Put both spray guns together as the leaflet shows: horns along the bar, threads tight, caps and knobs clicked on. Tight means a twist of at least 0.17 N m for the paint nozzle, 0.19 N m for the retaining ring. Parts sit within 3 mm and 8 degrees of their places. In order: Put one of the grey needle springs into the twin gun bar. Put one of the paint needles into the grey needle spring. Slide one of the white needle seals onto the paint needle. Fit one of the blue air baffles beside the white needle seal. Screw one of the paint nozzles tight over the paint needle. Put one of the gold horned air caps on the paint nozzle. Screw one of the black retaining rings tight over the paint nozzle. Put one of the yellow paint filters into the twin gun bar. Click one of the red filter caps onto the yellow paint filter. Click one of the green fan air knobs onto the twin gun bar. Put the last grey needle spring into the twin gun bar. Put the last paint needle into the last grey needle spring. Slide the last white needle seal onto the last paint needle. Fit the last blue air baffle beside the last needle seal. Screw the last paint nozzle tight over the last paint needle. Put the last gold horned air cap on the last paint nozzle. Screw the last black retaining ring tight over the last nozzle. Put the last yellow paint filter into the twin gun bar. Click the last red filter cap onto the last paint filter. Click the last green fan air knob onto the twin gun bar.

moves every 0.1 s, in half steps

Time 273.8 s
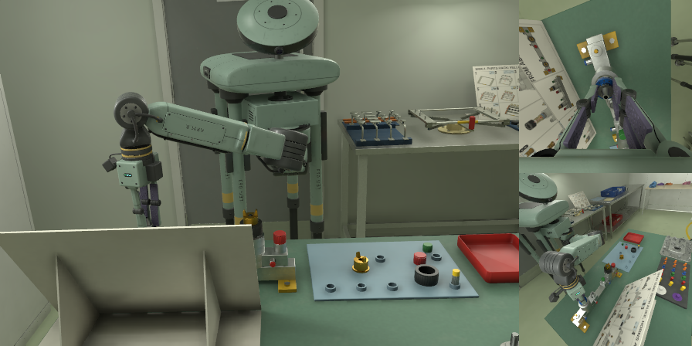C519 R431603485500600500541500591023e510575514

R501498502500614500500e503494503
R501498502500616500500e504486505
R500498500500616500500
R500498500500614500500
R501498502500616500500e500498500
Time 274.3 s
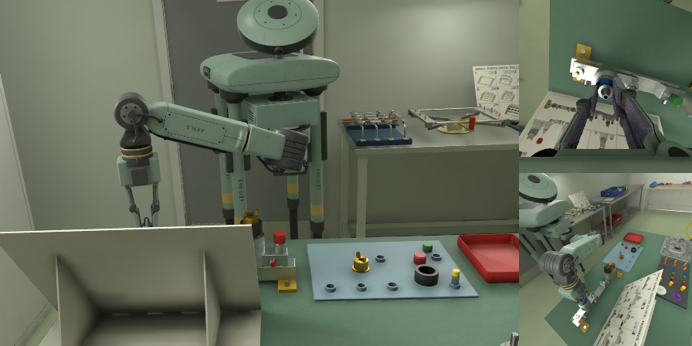C519 R431603485500600500599500514024e510575514

R501498502500614500500e503490503
R502498499500612500500
R500498500502594499500
R500498500500572500500
R501500502500548500500
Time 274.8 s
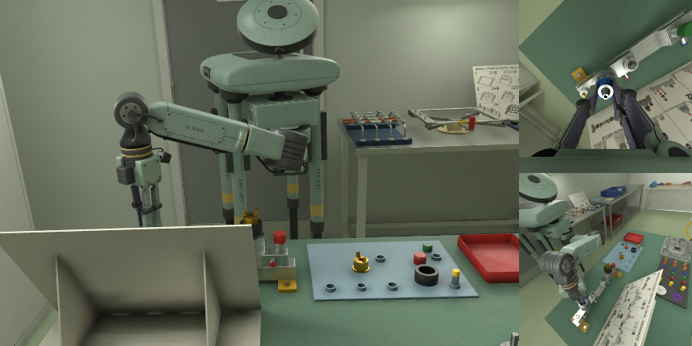C519 R431603485500600500579500438024e510575514

R502500499500528500500
R502500499500514500500
hold
hold
R500500500499502498510
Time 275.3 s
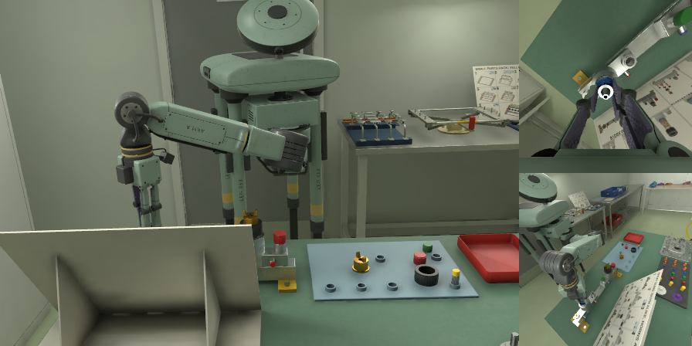C519 R431603485500600500573500432024e510575514

hold
R500500500500500500500
hold
R500496500
R500474500
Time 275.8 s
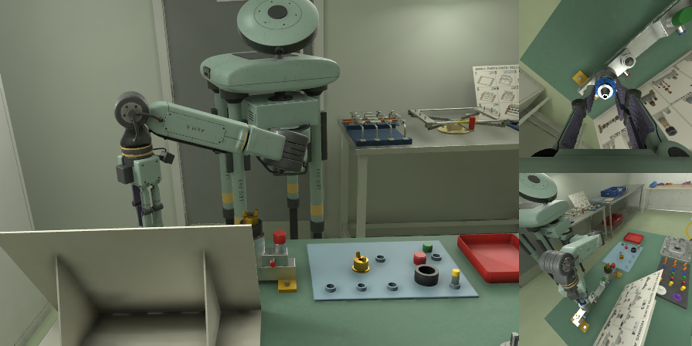C519 R431603485500600500573500431034e510575514

R503450500
R527434502500492500500
R558434502500486500511
R591448501500480500500
R608470503500478500500
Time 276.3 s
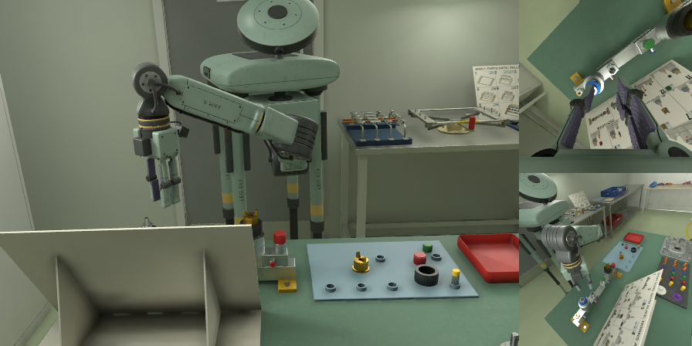C519 R445588485500600500580500439041e516568517

R616486504502476499500e608488516
R619494504502474499500e610490522
R617498506502476499500e605496526
R622500505502476499500e605502531
R621504503502476499500e598504536
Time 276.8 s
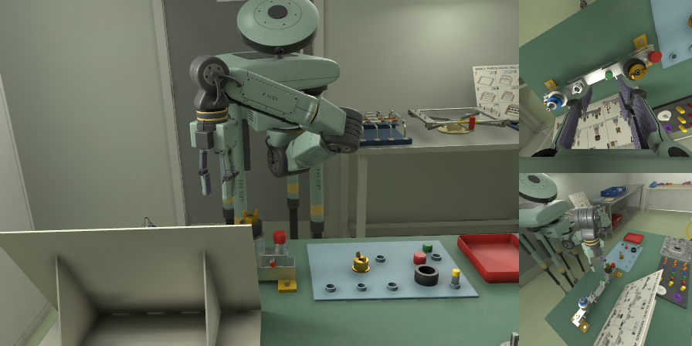C519 R475587486500600500591500458045e544567522

R621508503502474499500
R616510504502476499500e590508545
R621514503502476499500e591492563
R618516503502476499500e585492568
R616520504502476499500e579506563
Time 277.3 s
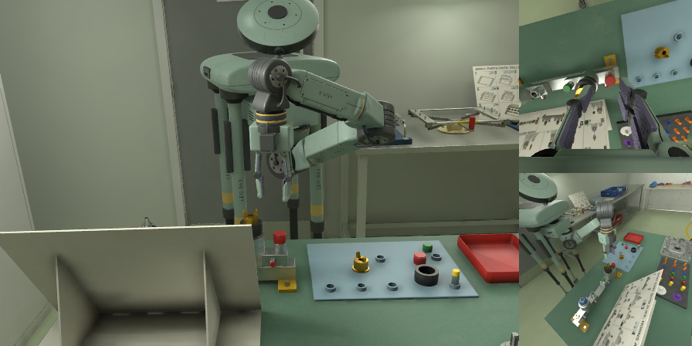C519 R505590487500600500598500479045e568567536

R616526504502476499500
R613528504500476500500e567510564
R615534503500474500500e563500575
R611540504500476500500e555506569
R603550504502476499500
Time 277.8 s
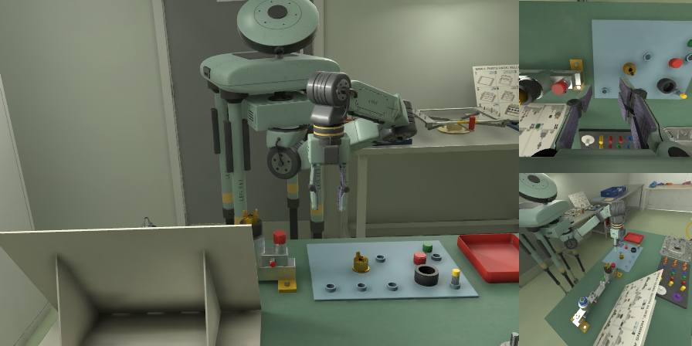C519 R534599488499600500600501500045e585570553

R598560504502476499500
R581574502499478498500
R562582501499478498500e531528542
R534572501500484500500e518504535
R514554502500490500500e509500521
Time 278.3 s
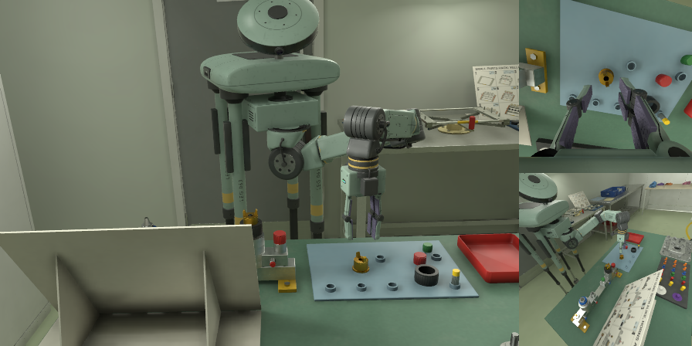C519 R551617488499600500598501518045e594577564

R501528502e503500507
hold
hold
hold
R500524500
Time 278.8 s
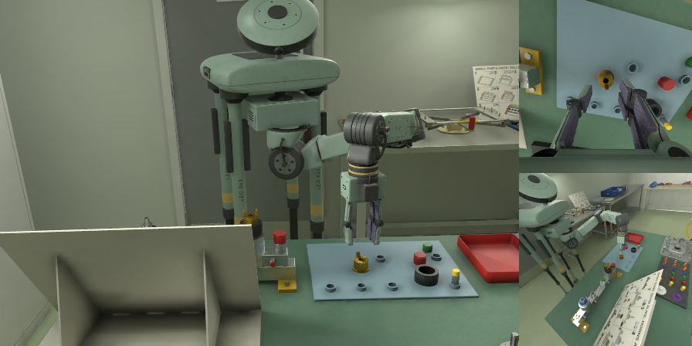C519 R551620488500600500598500519045e595577565

R500548500
R500562500
R500556500
R500544500
R500528500500500500483
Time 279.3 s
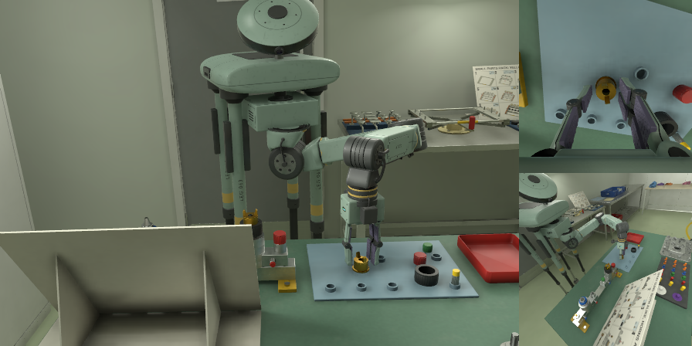C519 R550633488500600500598500519045e597583565

R502512499
hold
hold
hold
R498478501500496500500
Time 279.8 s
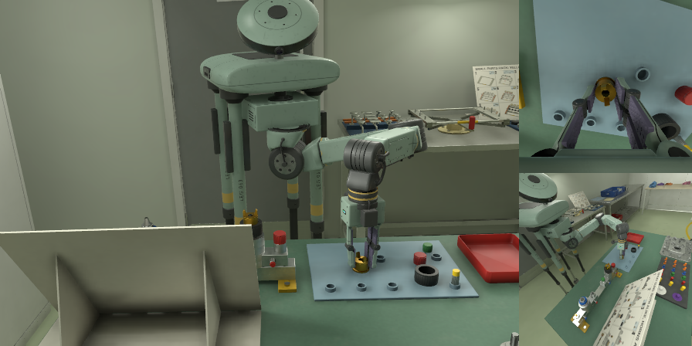C519 R551634488500600500598500519032e597584565

R496452501500492500495
R484422500500484500500
R469406499502478499500
R449404497502474499500
R435410499500474500500
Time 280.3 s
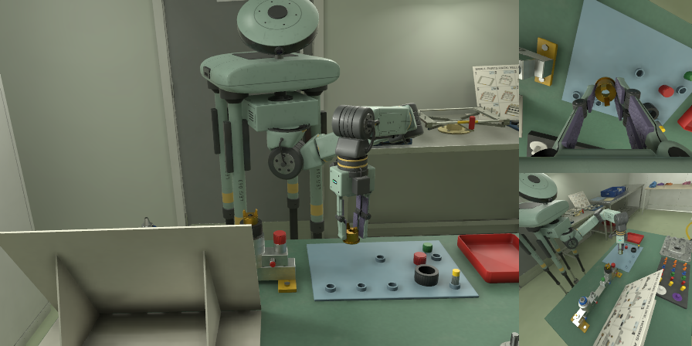C519 R543613488500600500593500536032e592573562

R423420497500474500500
R415430496500474500500
R407440496500474500500e451460458
R404446495500474500500e450474450
R401452498500474500500e447478450
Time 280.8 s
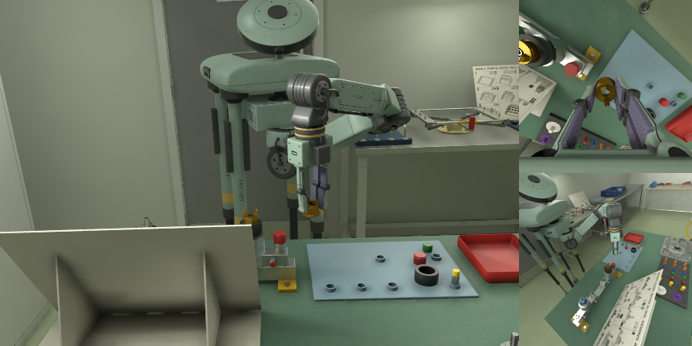C519 R520596487500600500582499557032e580562552

R399458496498474501500e444488443
R397464496498474501500e439490444
R394468496500472503500e431498437
R392472497500474500500e426490446
R392474497500474500500e422482455
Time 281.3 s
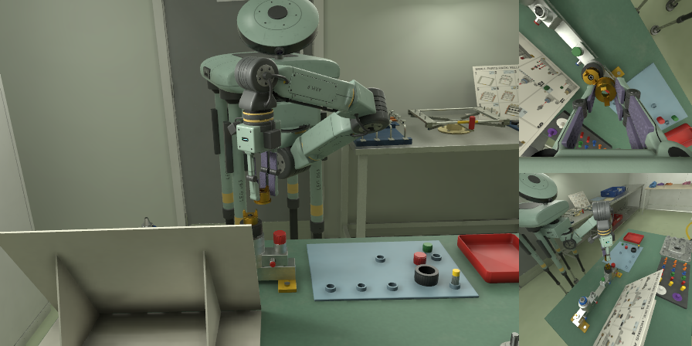C519 R493588486500600500567499575032e563559538

R389478496500474500500e417492451
R391482495498474501500e415498455
R391486495498474501500e412494463
R389488496498474501500e406502463
R387492496498474501500e403504465
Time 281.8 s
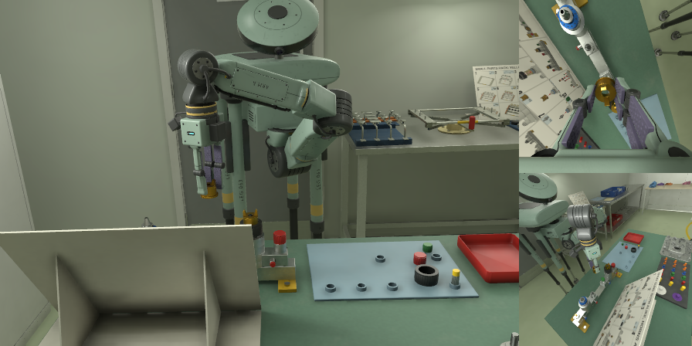C519 R464583486500600500547499588032e539557527

R390498494498474501500
R389500496498472501500
R392506497498474501500
R397516496498474501500
R411526495498478501500
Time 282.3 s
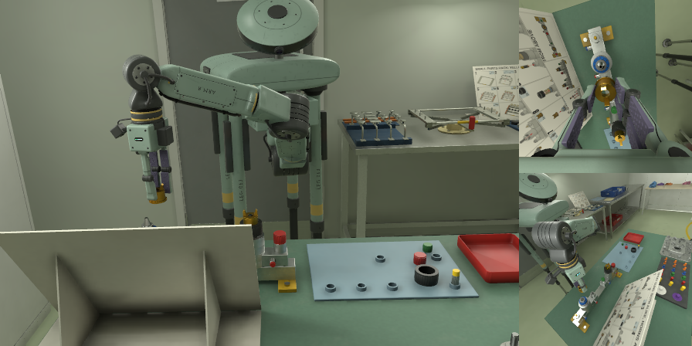C519 R436586485500600501525499597032e513557523

R443534497498486501500
R475534497498492501500
R496524498
hold
hold
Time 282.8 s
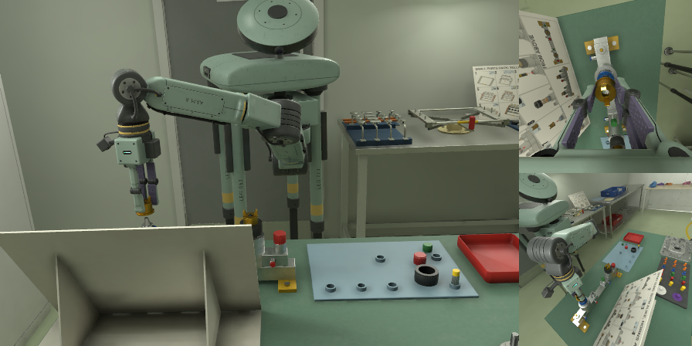C519 R431591485500600500520500598032e508560521

hold
R500512500500502500500
R502526499500504500500
R502534499
R502532499
R500526500
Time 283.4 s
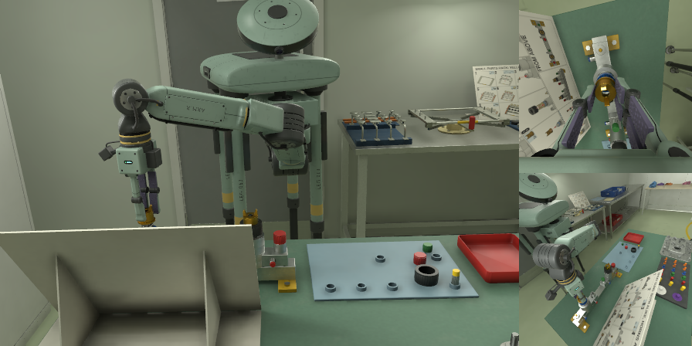C519 R431597484500600500522500598032e510562520

R500518500
R500514500
R500510500
R500506500
hold
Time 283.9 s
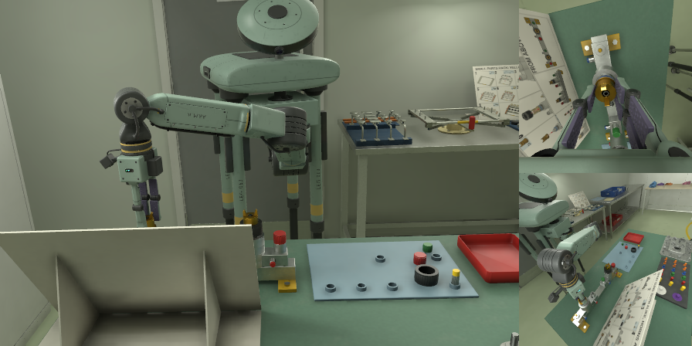C519 R431601484500600500522500598032e511564519

hold
hold
R500500500500500500510
hold
hold
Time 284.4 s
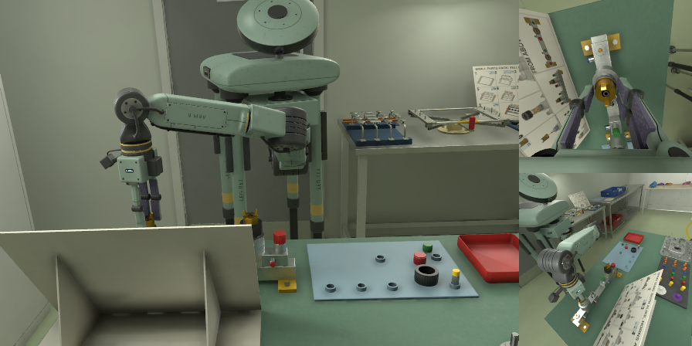C519 R431601484500600500522500598042e511564519

hold
R500488500
R500466500
R520450499500494500500
R554448497500482500500
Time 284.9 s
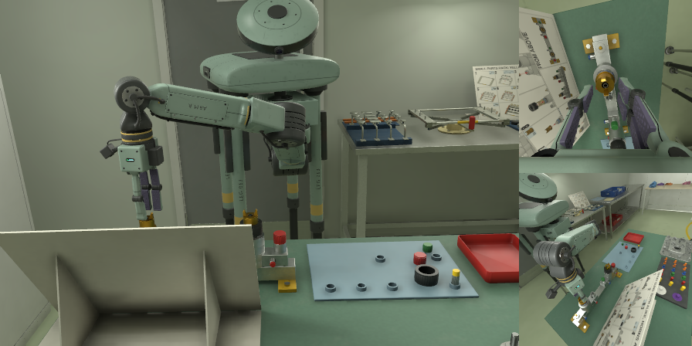C519 R434594484500600500519500598042e511561520

R587462494500470500519
R605476493500466500500e586498505
R609488492502466499500e591510504
R611496491502466499500
R615500493502464499500
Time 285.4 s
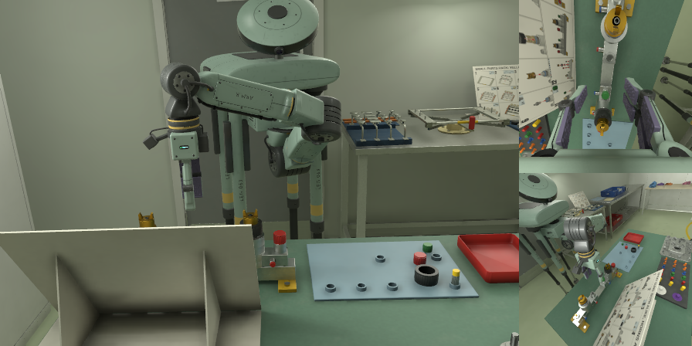C519 R461589482500600500489500599061e532560523

R615502493500466500500
R610504494502466499500
R612506492502466499500
R612506492502466499500
R612506492500466500500
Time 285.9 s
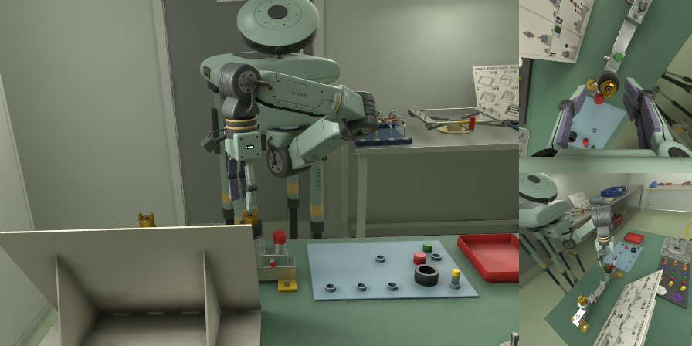C519 R490591480500600500460500591061e555560532

R611508491502466499500
R611510491502466499500
R612512492502464499500
R610514494500464500500
R612514492500466500500
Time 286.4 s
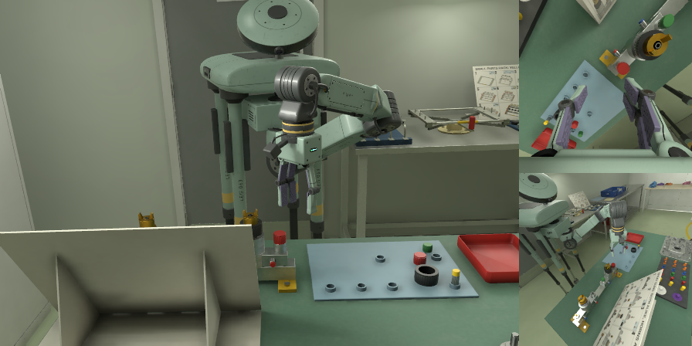C519 R518593478499600500433500574061e572562543

R612516492500466500500
R609516492502466499500
R612520492502464499500
R609520492500466497500
R612524492499466498500
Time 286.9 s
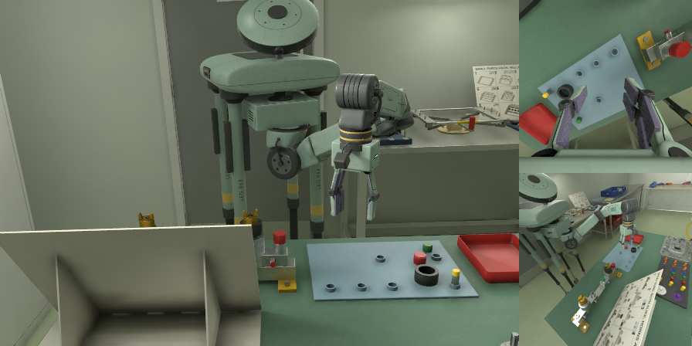C519 R546598476500600500414500551061e582565553

R607524493500466500500
R610528494500464500500
R606534492499466498500
R603540491500466497500
R597548494500466497500
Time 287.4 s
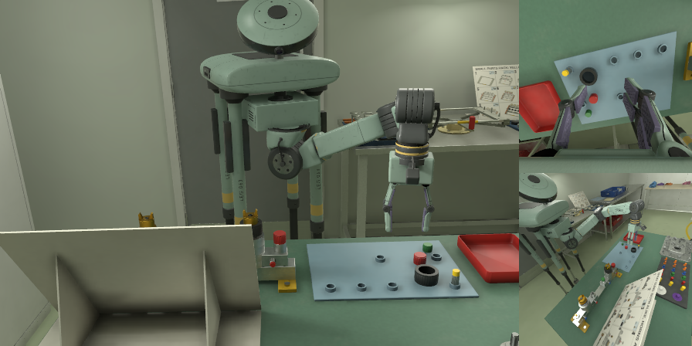C519 R574607474500600500402500522061e589569559

R580560495500468500500
R556562496500476500500
R527556499499486498500
R504536499
R498516501
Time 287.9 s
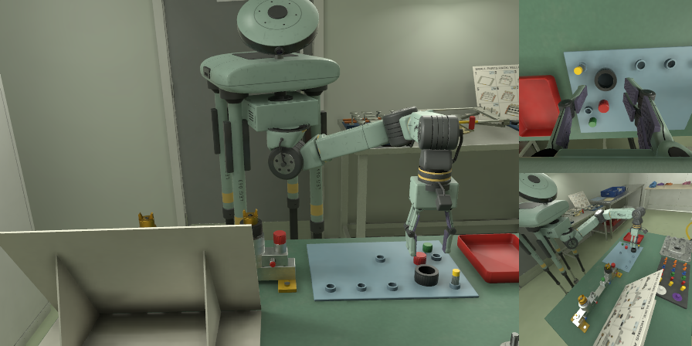C519 R583620474500600500400500507061e593576562

R500504500500500500500
hold
hold
R500520500
R500544500
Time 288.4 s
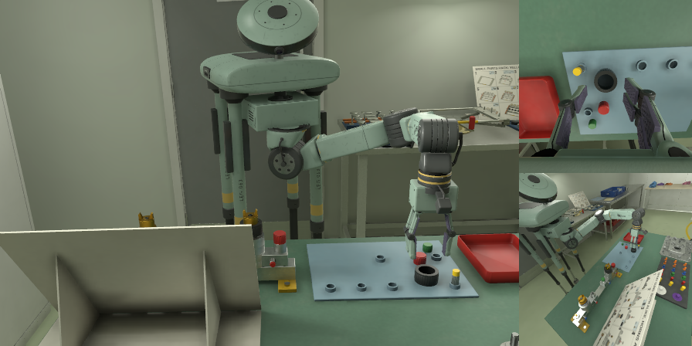C519 R584622474500600500400500507061e593576562

R500556500
R500552500
R500540500
R500526500500500500483
R500512500
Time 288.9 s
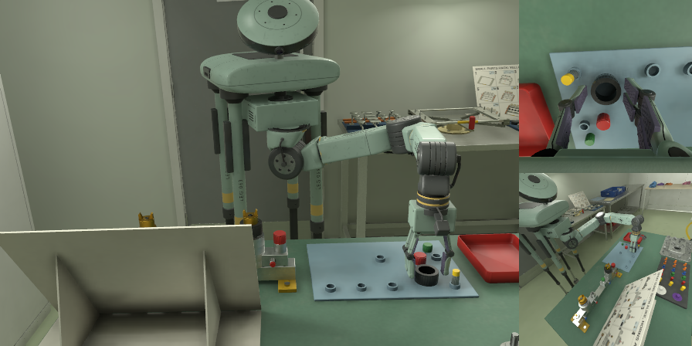C519 R584633473500600500400500507060e595582562

hold
R500502500
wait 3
R500500500500500500495
hold
hold
R500476500500498500500
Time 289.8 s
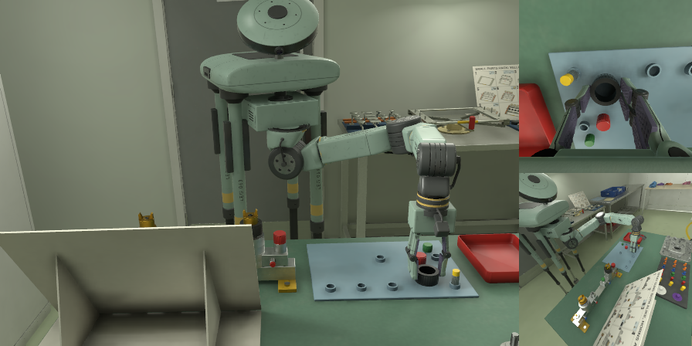C519 R584633474500600500400500507048e596582563

R496450501500496500500
R476422502500486500500
R454412504500478500500
R431414504500474500500
R415424506500472500500
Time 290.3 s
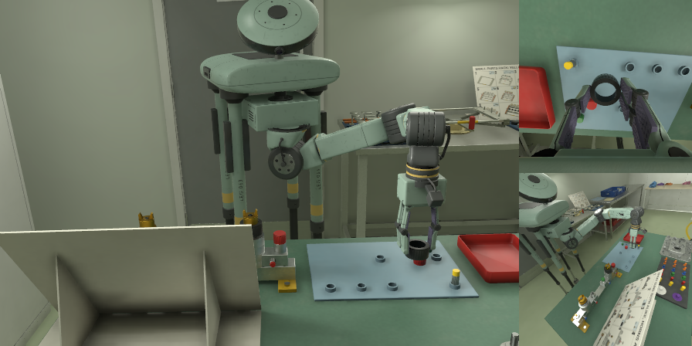C519 R575615474500600500400500494048e591572562

R404436505500472500500
R400444506500472500500
R395450507501474502500e472476474
R395454507501474502500e474488467
R393460507501472502500e468482467
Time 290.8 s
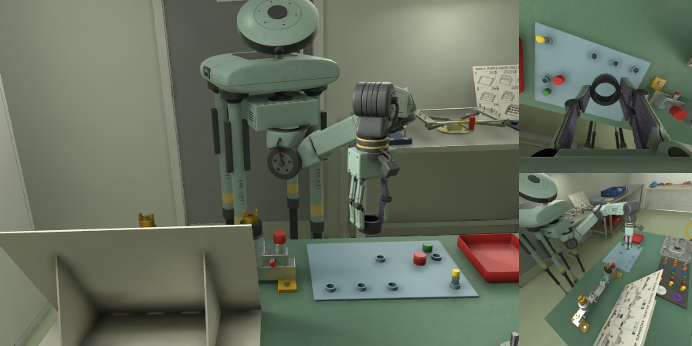C519 R550601476500600500405500470048e584564556

R391462508500472500500e464484462
R391466508500472500500e462490459
R393470507501474502500e459490459
R388470508501472502500e453494451
R385470507500472500500e447490453
